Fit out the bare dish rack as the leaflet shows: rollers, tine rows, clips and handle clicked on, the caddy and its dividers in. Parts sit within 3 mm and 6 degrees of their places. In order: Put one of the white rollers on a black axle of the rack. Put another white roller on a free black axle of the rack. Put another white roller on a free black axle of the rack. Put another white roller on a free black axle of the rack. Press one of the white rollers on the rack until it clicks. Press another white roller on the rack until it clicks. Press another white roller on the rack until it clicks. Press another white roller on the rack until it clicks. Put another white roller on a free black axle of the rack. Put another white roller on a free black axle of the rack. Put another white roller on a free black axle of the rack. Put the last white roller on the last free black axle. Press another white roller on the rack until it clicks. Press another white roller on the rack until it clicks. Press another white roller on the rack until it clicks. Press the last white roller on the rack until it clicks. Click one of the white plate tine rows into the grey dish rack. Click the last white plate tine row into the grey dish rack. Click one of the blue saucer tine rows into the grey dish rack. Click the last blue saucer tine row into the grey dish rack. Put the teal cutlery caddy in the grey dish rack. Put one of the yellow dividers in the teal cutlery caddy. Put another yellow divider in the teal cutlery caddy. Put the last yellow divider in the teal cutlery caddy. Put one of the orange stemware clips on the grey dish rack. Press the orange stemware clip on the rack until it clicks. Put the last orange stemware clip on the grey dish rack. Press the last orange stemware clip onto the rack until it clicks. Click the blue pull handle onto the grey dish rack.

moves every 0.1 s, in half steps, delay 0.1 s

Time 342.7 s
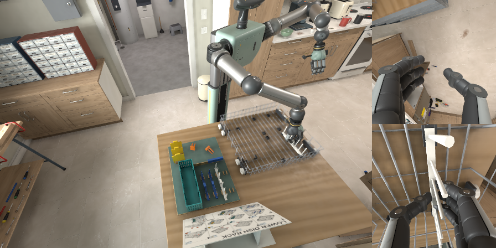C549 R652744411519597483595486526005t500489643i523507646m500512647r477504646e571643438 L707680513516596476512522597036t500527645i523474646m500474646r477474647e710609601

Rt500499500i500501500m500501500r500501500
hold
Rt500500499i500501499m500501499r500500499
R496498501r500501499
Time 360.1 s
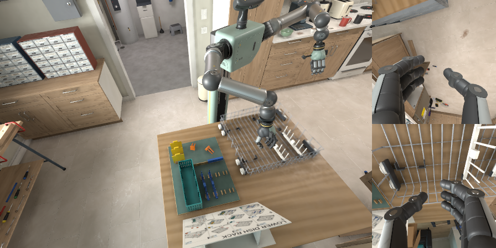C549 R588715384511597478597495525024t500479645i523520647m500520646r477520646e513625430 L707680513516596476512522597036t500527645i523474646m500474646r477474647e710609601

R396500447497502510500e464496509
R398498447498502508500e466496509
R398496447498504508500e468498510
R396500447497504510500e475502508
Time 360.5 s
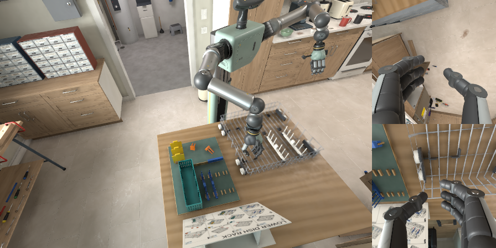C549 R568715374506597477597500523024t500479645i523520647m500520646r477520646e506625432 L707680513516596476512522597036t500527645i523474646m500474646r477474647e710609601

R398502447497502510500e482504505
R398508447497502510500e486506505
R400516448497502510500e493510502
R404526449495502509500e502510499
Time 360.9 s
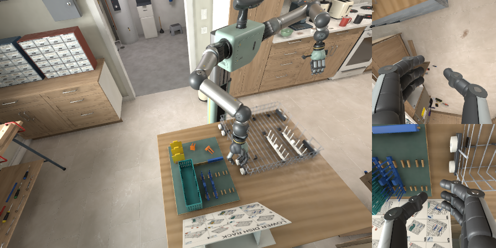C549 R542716360497597475597508521024t500479645i523520647m500520646r477520646e500626434 L707680513516596476512522597036t500527645i523474646m500474646r477474647e710609601

R405538451495502509500
R409542453498502508500
R416544457498502508500
R429540464496502507500
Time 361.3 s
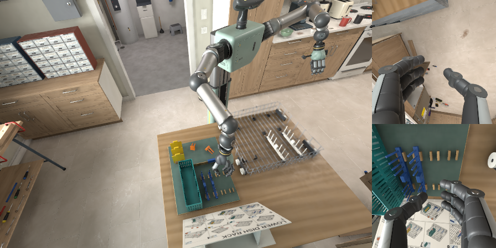C549 R524724350492596474597513520024t500479645i523520647m500520646r477520646e501629433 L707680513516596476512522597036t500527645i523474646m500474646r477474647e710609601

R445530475
R470514488
R490502499499500502500
hold
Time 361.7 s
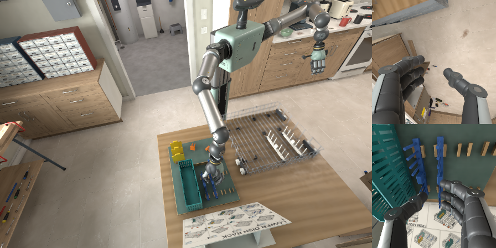C549 R512731344489596473597517519024t500479645i523520647m500520646r477520646e505635432 L706680512516596476512522597036t500527645i523474646m500474646r477474647e710609601

hold
hold
hold
R501496502
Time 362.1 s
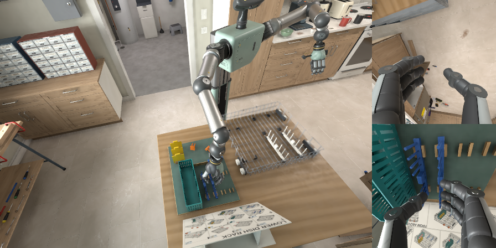C549 R512731344488596473597517519024t500479645i523520647m500520646r477520646e505635432 L707680513516596476512522597036t500527645i523474646m500474646r477474647e710609601

R503496503
hold
hold
hold
R503512511
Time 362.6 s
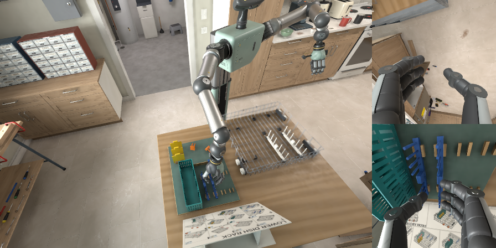C549 R513731344488596473597517519024t500479645i523520647m500520646r477520646e505635431 L707680513516596476512522597036t500527645i523474646m500474646r477474647e710609601

R508528517500502500500
R505542514
R500548506
R499542502
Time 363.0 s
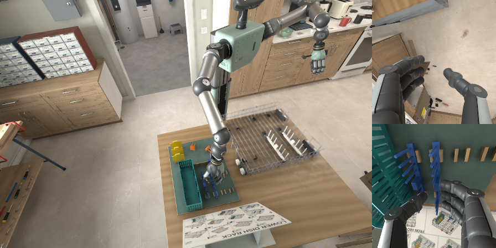C549 R514738346488596473597517518024t500479645i523520647m500520646r477520646e506639431 L707680513516596476512522597036t500527645i523474646m500474646r477474647e710609601

R501528502
R499514504498500499500
R499502504
hold
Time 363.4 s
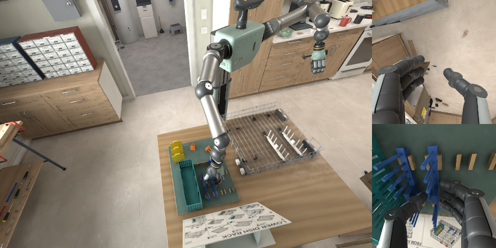C549 R514744346488596473597517518024t500479645i523520647m500520646r477520646e507641431 L707680512516596476512522597036t500527645i523474646m500474646r477474647e710609601

hold
R499496502t500501500i500498500m500499500r500499500
Rt500505500i500495500m500495500r500496500
Ri500495500
Rt500505500i500495500m500495500r500496500
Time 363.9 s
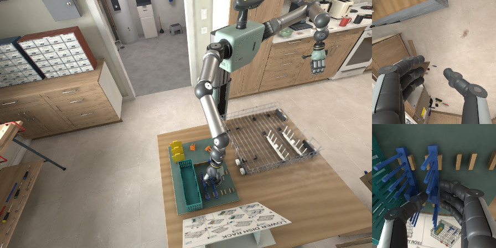C549 R514744346488595473597517518019t500481645i523517647m500518647r477518646e507641431 L707680512516596476512522597036t500527645i523474646m500474646r477474647e710609601

Rt500505500i500495500m500495500r500495500
Rt500505500i500495500m500495500
Rt500505500i500495500m500495500r500495500
Rt500499500i500494500m500500499r500495500
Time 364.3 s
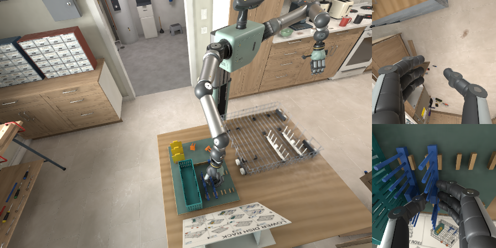C549 R514744346488595473597517518010t500486645i523511647m500514647r477513646e507641431 L707680513516596476512522597036t500527645i523474646m500474646r477474647e710609601

Rt500499500i500494500m500500499r500495500
R499496504i500499499r500495500
R499482504r500495500
R499460502t500502499i500496499r500500499
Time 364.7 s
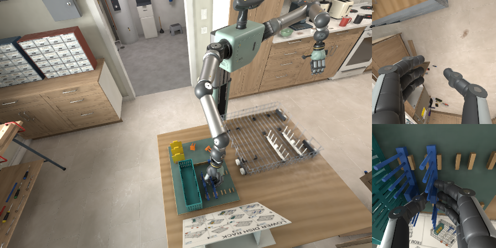C549 R514743346488596473597517518011t500484645i523509648m500514646r477508647e507641431 L707680513516596476512522597036t500527645i523474646m500474646r477474647e710609601

R499432502t500516493i500488496m500492497r500494497
R501412504t500529484i500482492m500485494r500487493e484452504
R501400504t500532479i500482490m500482492r500483491e486450505
R501398504t500532479i500482491m500481492r500482491e493450504
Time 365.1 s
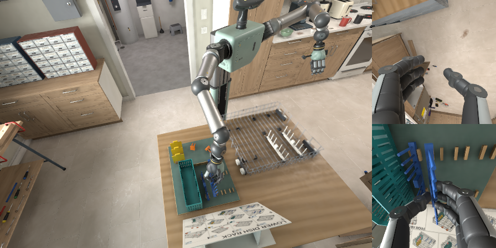C549 R514728346488595473597517518006t500489644i523505646m500513646r477506646e501631433 L706680512516596476512522597036t500527645i523474646m500474646r477474647e710609601

R499410504t500533477i500481490m500479490r500480489e497460503
R501426502t500532478i500482491m500478490
R499460502
R499486502i500483491
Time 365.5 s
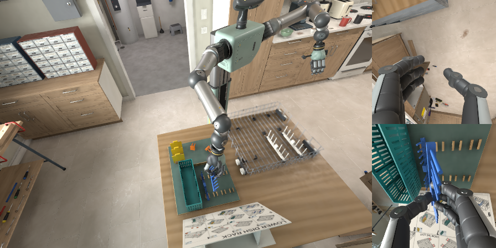C549 R514712346488595473597517518005t500490643i523503645m500513646r477505645e499625434 L707680513516596476512522597036t500527645i523474646m500474646r477474647e710609601

hold
hold
R524496525501500498500
R548496550501498496500
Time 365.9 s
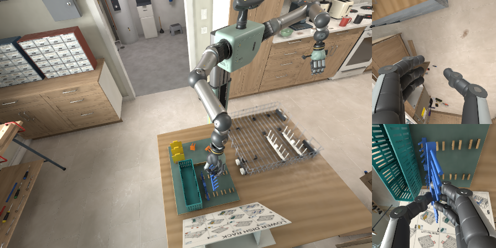C549 R514710346488596473597517518005t500490643i523503646m500513646r477505645e498624434 L707680512516596476512522597036t500527645i523474646m500474646r477474647e710609601

R570496571501498496500
R583496583502498494500
R592496587502498492500m500477489r500482490
R594498590502498492500e495494503
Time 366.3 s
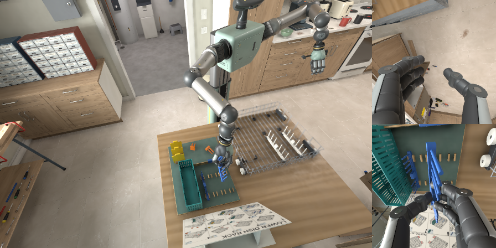C549 R530710362492596473597513519005t500490643i523503646m500513646r477505645e492624438 L706680513516596476512522597036t500527645i523474646m500474646r477474647e710609601

R592498589502498494500e507490498
R592498589502498492500e514494493
R590498589504498493500e519498491
R593498592504496493500e531496486
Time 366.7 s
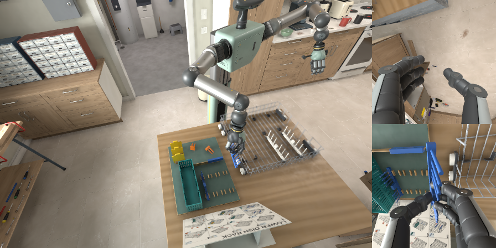C549 R551710380497596474597508521005t500490643i523503646m500513646r477505645e493622437 L707680513516596476512522597036t500527645i523474646m500474646r477474647e710609601

R592500589502496492500e535494485
R590498587502498492500t500531479e548490482
R594498590502498492500e559480481
R594498590502498492500e567476481
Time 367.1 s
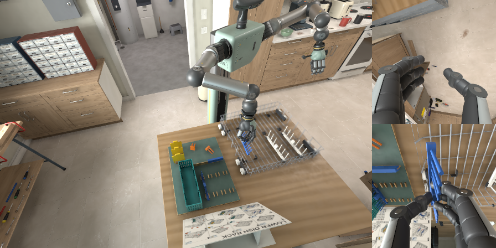C549 R571710399503597475597503523005t500490643i523503646m500513646r477505645e502620433 L707680513516596476512522597036t500527645i523474646m500474646r477474647e710609601

R590498589502498494500e576482481
R588500586502498494500e581488483
R592500587502496492500e585490486
R592502589502496492500e593480492
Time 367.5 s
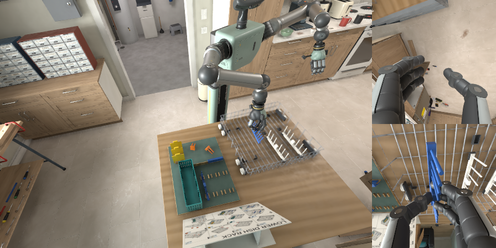C549 R592710419508597476597498525005t500490643i523503646m500513646r477505645e520616430 L707680513516596476512522597036t500527645i523474646m500474646r477474647e710609601

R588508586502498492500e602478499
R588514586502498494500t500531480m500476488e605492502
R587524584502498494500e608510507
R587532584502498492500e605524510
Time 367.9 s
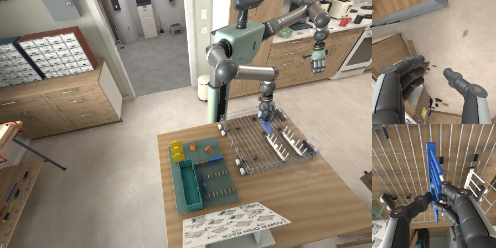C549 R610712435512596477596494526005t500490643i523503646m500513646r477505645e537613430 L707680513516596476512522597036t500527645i523474646m500474646r477474647e710609601

R584536581502498492500e600532515
R582540580502496492500e601536523
R580544578502496494500e601536532
R574546570502498494500e590536535
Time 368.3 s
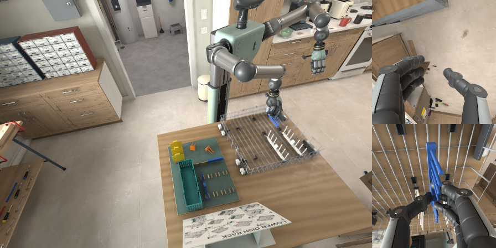C549 R629720453517596479595489528005t500490643i523503646m500513646r477505645e560619434 L707680513516596476512522597036t500527645i523474646m500474646r477474647e710609601

R547554548
R516556519499500496500
R501536504
hold
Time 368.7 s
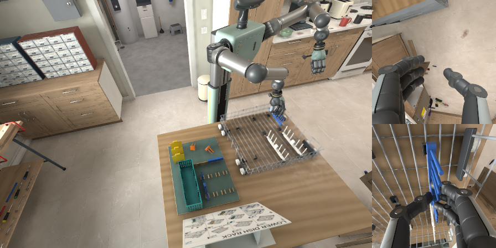C549 R641733464520596479595486528005t500490643i523503646m500513646r477505645e574629439 L707680513516596476512522597036t500527645i523474646m500474646r477474647e710609601

hold
hold
R498498501
hold
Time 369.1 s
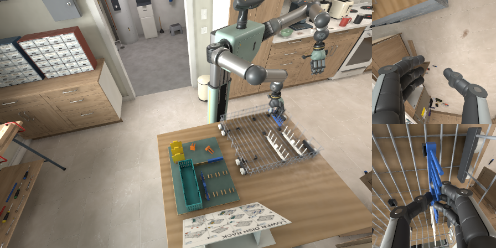C549 R641733464521596479595486528005t500490643i523503646m500513646r477505645e574629439 L707680513516596476512522597036t500527645i523474646m500474646r477474647e710609601

hold
R494500498t500530481m500475487
hold
hold
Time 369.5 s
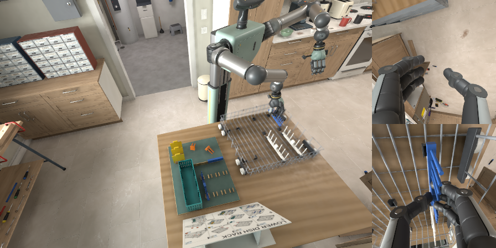C549 R640734464521596479595486528005t500490643i523503646m500513646r477505645e574629439 L707680513516596476512522597036t500527645i523474646m500474646r477474647e710609601

hold
R495510496497500497500
R493520494495502495500
R493524496497502497500
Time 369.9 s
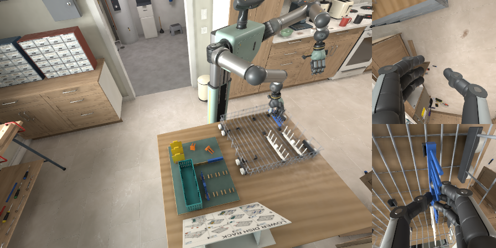C549 R640735463522595478595485529005t500490643i523503646m500513646r477505645e574631439 L707680513516596476512522597036t500527645i523474646m500474646r477474647e710609601

R495518496498500499500
R498510491
R501504490496500499500
R500506494492500498500
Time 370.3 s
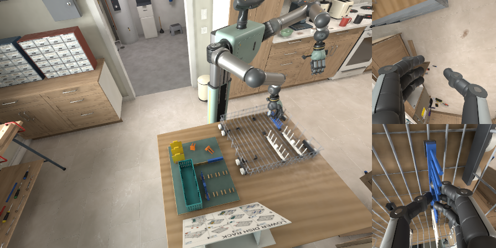C549 R640739461523594476595484528005t500490643i523503646m500513646r477505645e574633439 L707680513516596476512522597036t500527645i523474646m500474646r477474647e710609601

R498510499488500497500
R497510503488500497500
R497508503492500498500
R498504501
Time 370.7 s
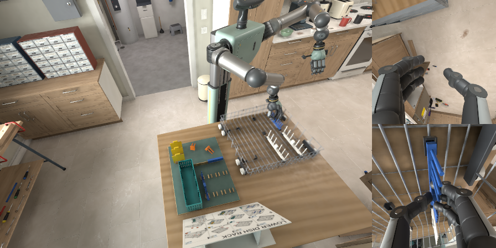C549 R640741462524592470594485529005t500490643i523503645m500513646r477505645e577634440 L707680513516596476512522597036t500527645i523474646m500474646r477474647e710609601

hold
R496498501
Ri500484491m500475486
R498500501
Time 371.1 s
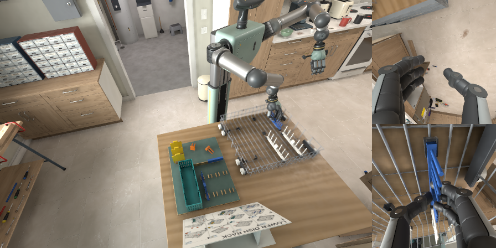C549 R640741462524592469594485530005t500490643i523503645m500513646r477505645e577635441 L707680513516596476512522597036t500527645i523474646m500474646r477474647e710609601

R498506501499500498500
R498512501
R496518501498498499500
R496524501498498499500
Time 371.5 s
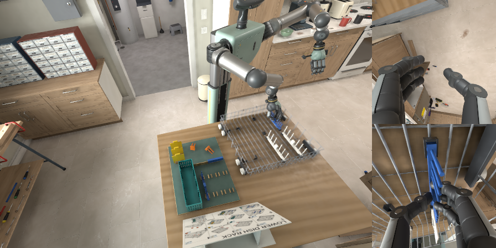C549 R640742462526591468594484530005t500490643i523503645m500513645r477505645e577636441 L707680513516596476512522597036t500527645i523474646m500474646r477474647e710609601

Rt500532478i500483490m500480492r500483492
hold
R498510501e503502503
R498500501e502494499
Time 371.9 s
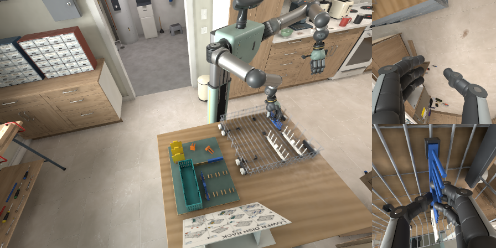C549 R640742462527590467594484531005t500491642i523503645m500514646r477505645e578636441 L707680513516596476512522597036t500527645i523474646m500474646r477474647e710609600

R498492501e501490498
R498486501
hold
R498488501
